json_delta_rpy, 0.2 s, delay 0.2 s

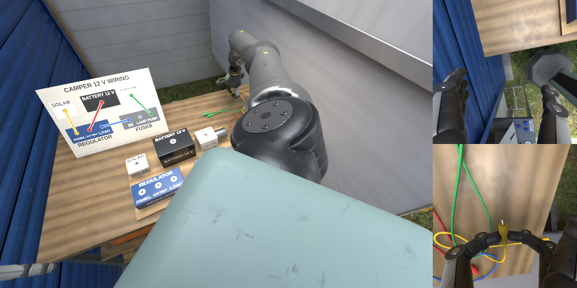R 372 -827 49, 8 -12 -99, 81 -57 14, 7, tips 0 -14 128, 23 104 128, 0 11 130, -23 104 128. L 481 130 220, 17 1 -99, -83 -54 -15, 126, tips 0 76 145, 23 -74 147, 0 -74 147, -23 -74 147. Base. Head -63 54. Camera 88 -69 679, 26 -53 -81, -89 -45 0

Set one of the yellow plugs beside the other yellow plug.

{"right": {"position": {"x": -11.9, "y": -7.5, "z": 28.3}, "rotation": {"roll": -4.2, "pitch": 2.4, "yaw": 1.3}, "grip": 0.00}, "left": {"position": {"x": 0.1, "y": 0.3, "z": -0.1}}}
